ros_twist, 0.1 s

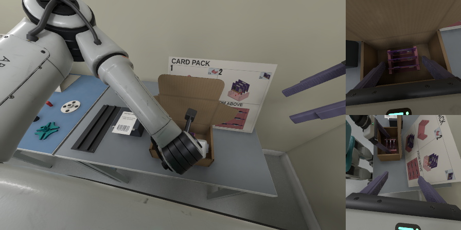R 438 -270 251, 9 52 -85, 98 -18 0, 100. L 358 21 51, 50 2 -87, 5 -100 0, 122. Base. Camera 145 16 485, 62 13 -78, 20 -98 0

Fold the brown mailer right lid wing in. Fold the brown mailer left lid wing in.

right_twist: {linear: {x: 0.000, y: 0.000, z: 0.000}, angular: {x: 0.00, y: 0.00, z: 0.00}}
right_gripper: {position: 0.100}
left_twist: {linear: {x: -0.075, y: -0.003, z: 0.161}, angular: {x: 0.00, y: 0.00, z: 0.00}}
left_gripper: {position: 0.122}
cmd_vel: {linear: {x: 0.000, y: 0.000}, angular: {z: 0.00}}
